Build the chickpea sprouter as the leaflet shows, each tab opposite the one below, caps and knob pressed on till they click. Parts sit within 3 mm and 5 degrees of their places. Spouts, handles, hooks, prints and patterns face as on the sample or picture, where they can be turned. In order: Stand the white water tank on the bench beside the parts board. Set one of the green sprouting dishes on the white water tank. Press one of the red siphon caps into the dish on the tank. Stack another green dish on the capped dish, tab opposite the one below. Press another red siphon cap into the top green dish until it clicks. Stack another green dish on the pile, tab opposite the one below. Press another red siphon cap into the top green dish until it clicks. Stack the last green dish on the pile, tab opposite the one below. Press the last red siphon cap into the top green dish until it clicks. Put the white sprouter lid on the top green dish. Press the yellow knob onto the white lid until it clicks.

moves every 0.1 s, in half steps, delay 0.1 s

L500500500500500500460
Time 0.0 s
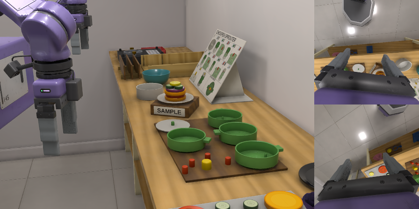C519 R452581429500600500511500599094e401513494 L431569607500600500512500599094e404538683

L507504508500500500460
L516512522500500500460
L531526544500500500461
L548540568
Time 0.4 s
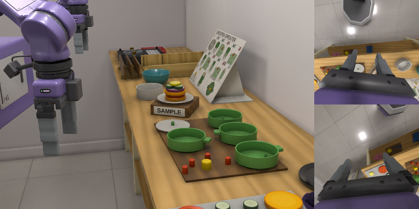C519 R452581429500600500511500599094e401513494 L433571610500600500512500599025e404540685

L563552588
L572562602
L577566607
L580568610
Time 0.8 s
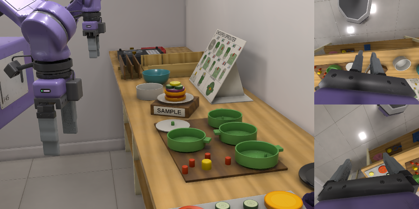C519 R452581429500600500511500599094e401513494 L443578622500600499512501599025e402549690

L580568610
L580568612
L580568612
L582566612
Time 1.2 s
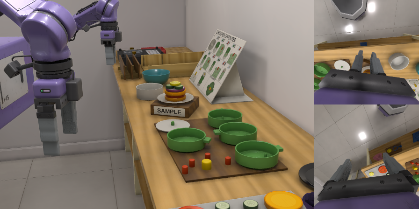C519 R452581429500600500511500599094e401513494 L457591642500600499512501599025e397562695

L582566612
L582566612
L582568612502500498500
L580568612
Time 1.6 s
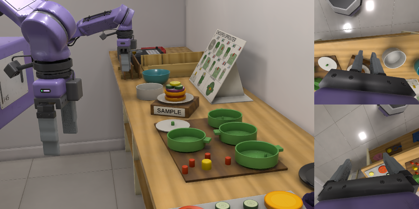C519 R452581429500600500511500599094e401513494 L469600658499600499512501599025e396565696

L578568609
L577568605e531502490
L568566591
L554560571
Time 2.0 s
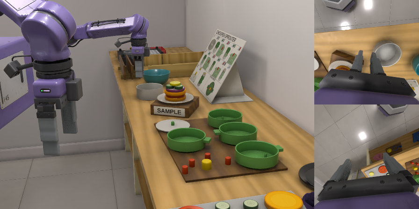C519 R452581429500600500511500599094e401513494 L482613677499600499511501599025e401566694

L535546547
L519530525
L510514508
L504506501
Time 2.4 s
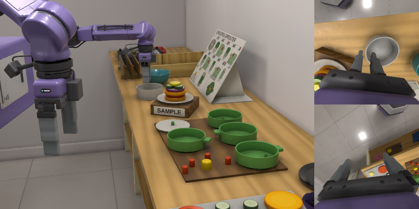C519 R452581429500600500511500599094e401513494 L487619683500600500512500599025e404566693

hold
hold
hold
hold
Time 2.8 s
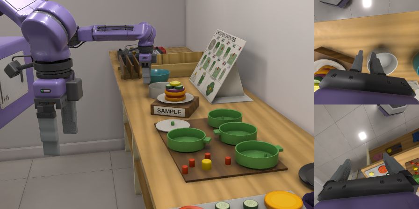C519 R452581429500600500511500599094e401513494 L487619683500600500512500599025e404566693

L510506502
L520516502
L532530505
L536538504
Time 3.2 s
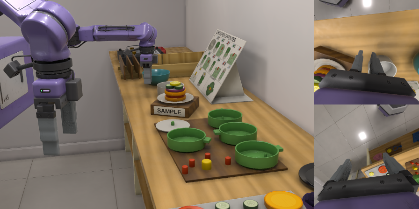C519 R452581429500600500511500599094e401513494 L490621684500600500512500599025e406565692

L528546504
L516548502
L504546501
L500538500
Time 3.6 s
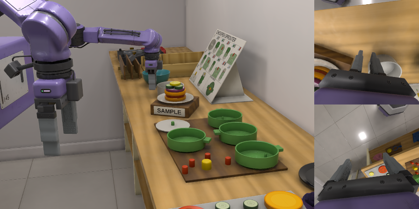C519 R452581429500600500511500599094e401513494 L493628684500600500512500599025e410565690

L500524500
hold
hold
L498500500500500500475
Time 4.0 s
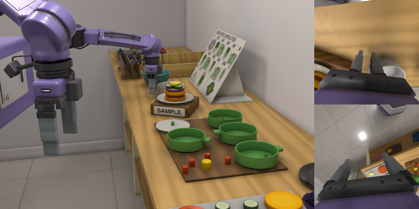C519 R452581429500600500511500599094e401513494 L493632684500600500512500599025e410566690

hold
hold
hold
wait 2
L500482500500500500525
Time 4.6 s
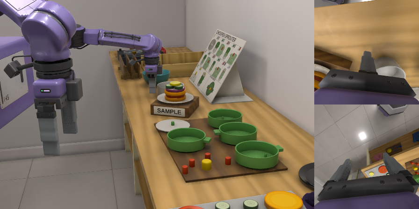C519 R452581429500600500511500599094e401513494 L493632684500600500512500599000e410566690

L502464500
L514438503500504500500
L531426507500510500500
L562430514500520500500
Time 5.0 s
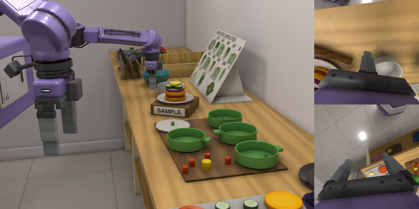C519 R452581429500600500511500599094e401513494 L495624685500600500513500599024e411564689

L588446519500530500500
L590474520500536500500
L577496515500534500500
L547510508500526498500
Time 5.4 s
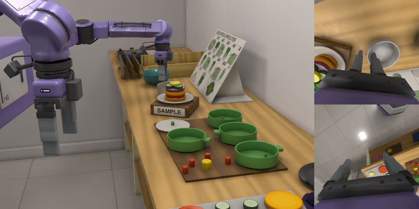C519 R452581429500600500511500599094e401513494 L508618688499600500530501595025e425561679

L523512505500516498500
L507510504
hold
hold
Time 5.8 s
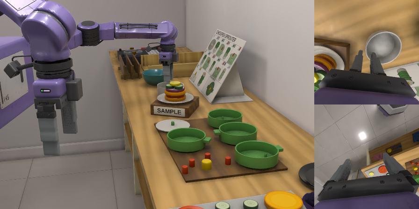C519 R452581429500600500511500599094e401513494 L511619688500600499537500593025e428562676

hold
L500500500
hold
L496506501e494510507
L487520501
L481538502
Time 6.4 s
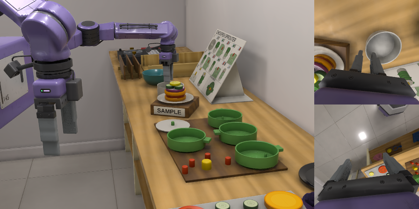C519 R452581429500600500511500599094e401513494 L511620688500600500537500593025e428563676

L483552502
L487558501
L494554501
L498542502
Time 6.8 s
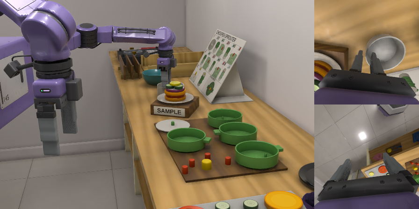C519 R452581429500600500511500599094e401513494 L508628689500600500537500593025e425566679

hold
hold
hold
L498500500500500500475
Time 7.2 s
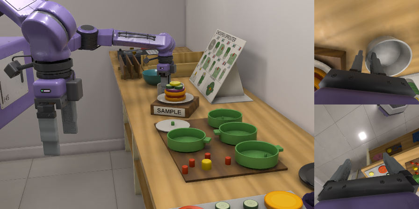C519 R452581429500600500511500599094e401513494 L508632689500600500537500593025e425567679

hold
hold
hold
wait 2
L500484500
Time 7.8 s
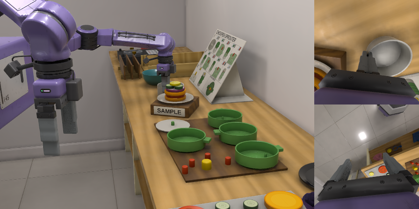C519 R452581429500600500511500599094e401513494 L508632689500600500537500593004e425567679

L498466500
L489438494502496500500
L475418484502494500500
L457400474502486500500
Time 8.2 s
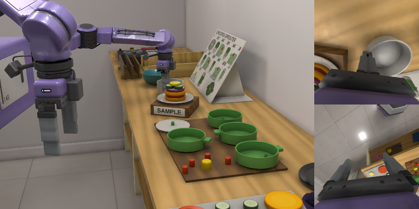C519 R452581429500600500511500599094e401513494 L507625688500600500535500594004e423564681

L440394466500480500500e435476543
L427394459500474500500
L422398456500470500500
L420404456500468500500
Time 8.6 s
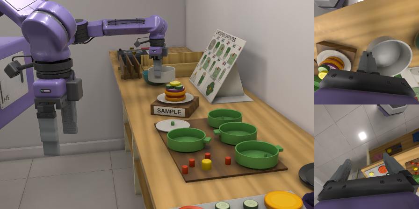C519 R452581429500600500511500599094e401513494 L496608682500600500523500597004e413560688

L424412455500468500500
L431430460500472500500
L444446467500478502500
L458470476500486502500
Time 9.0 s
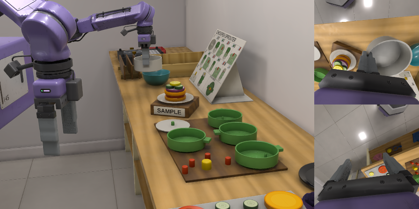C519 R452581429500600500511500599094e401513494 L486597676501600500508500600004e406559691

L475488484500492502500
L488498491
hold
hold
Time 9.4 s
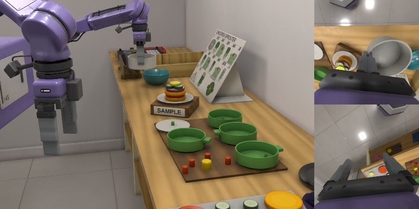C519 R452581429500600500511500599094e401513494 L482595674500600500503500600004e402560693

L498498500
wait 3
B501500499
B508500493
B521500482
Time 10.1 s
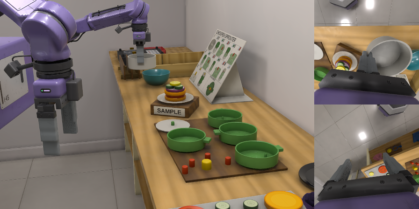C519 R452581429500600500511500599094e401513494 L482595674500600500503500600004e402560693

R502502498 L505500497502500500500 B536499468
R507506495 B549498456
R507508493 B559497447
L505500495 B564497445
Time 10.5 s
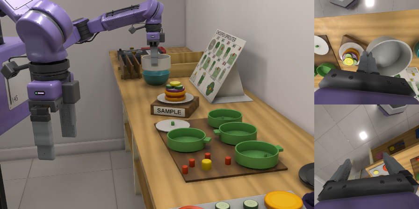C519 R453581420500600500519500598094e408513489 L501594662500600499511500599004e424560686

L500498496 B564497445
B559497449
B550498456
B538499467
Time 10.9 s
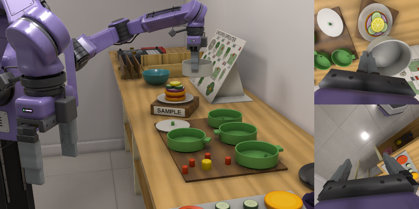C519 R454582398500600500536500593094e422513473 L544595628500600500528500596004e475560664

B523499481
R494494504 L492494507
R494494506 L491494509
hold
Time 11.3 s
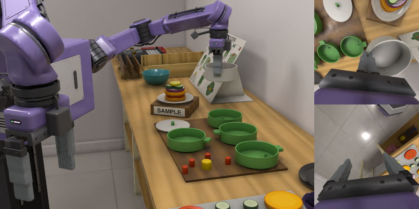C519 R454582392500600500540500592094e424513470 L555595617499600500532500595004e484560659

hold
hold
hold
hold
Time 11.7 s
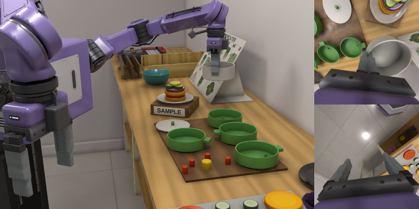C519 R454581393500600500540500592094e424513470 L554595618500600500532500595004e483560660

hold
hold
hold
hold
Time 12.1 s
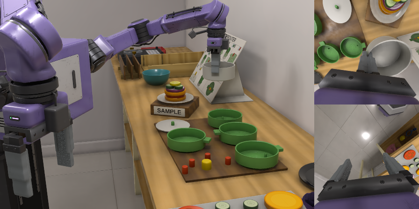C519 R454581393500600500540500592094e424513470 L554595618500600500532500595004e484560659

L504512504
L507528509
L513556517
L522580522
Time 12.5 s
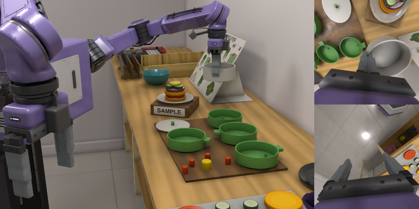C519 R454581393500600500540500592094e424513470 L554597619500600500532500595004e483561660

L526604526
L526616526
L518618521
L509612513
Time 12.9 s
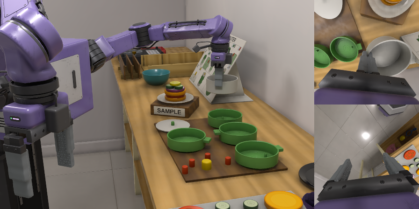C519 R454581393500600500540500592094e424513470 L558614623499600500532500595004e484565660

L502592506
L500572502
L500548500
L500532500
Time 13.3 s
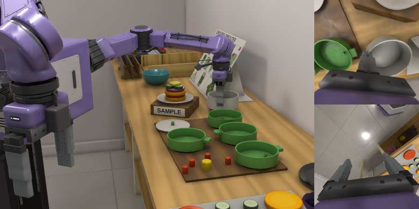C519 R454581393500600500540500592094e424513470 L559629624500600500532500595004e484567660

L500518500
L500510500500500500521
hold
hold
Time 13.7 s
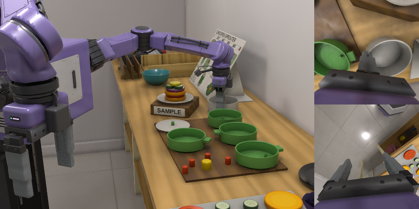C519 R454581393500600500540500592094e424513470 L559632624500600500532500595025e484567660

hold
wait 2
L498482500
L500464500
L502440494
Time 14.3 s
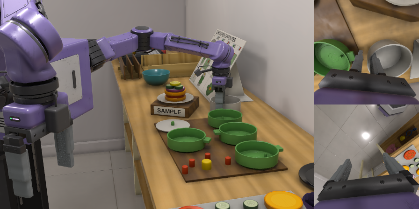C519 R454581393500600500540500592094e424513470 L559630624500600500532500595025e484567660

L503430486
L508434455
L516450424500502500500e533472465
L524470392500504500500e554468444
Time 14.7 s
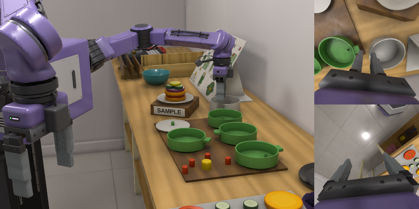C519 R454581393500600500540500592094e424513470 L560620619500600500533500595025e486563658

L528488369500506500500
L531502357500506500500
L530508353500506500500
L531514357500506500500
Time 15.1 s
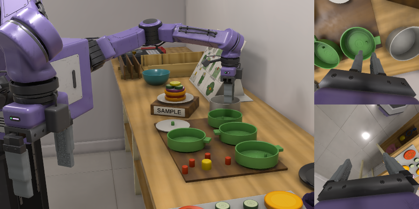C519 R454581393500600500540500592094e424513470 L565619597500600500535500594025e497558645

L529518363500506500500e554492397
L525524388498506498500
L519526414498506498500
L512524449
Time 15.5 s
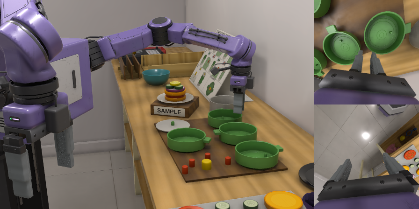C519 R454581392500600500540500592094e424513470 L569622577499600500539500592025e505557629

L506518473
hold
hold
hold
